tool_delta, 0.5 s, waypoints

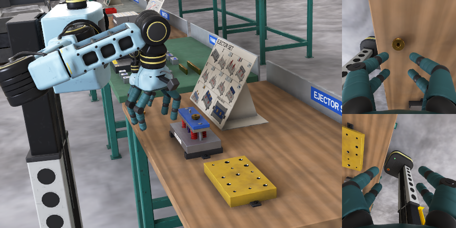R -74 403 1108, -8 99 12, -81 0 -58, 70, tips 19 -44 131, 19 43 131, -19 43 131, -19 -43 131. L -172 641 1943, 2 100 -9, 97 0 25, 36, tips 19 26 131, 19 -26 131, -19 -26 131, -19 26 131. Base. Camera 1521, -3 34 94, 100 8 0

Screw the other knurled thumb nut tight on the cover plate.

R500499500500500500501t500500500i500500500m500500500r500499500 L513498540500501500501t500500500i500500500m500500500r500500500 B500500500
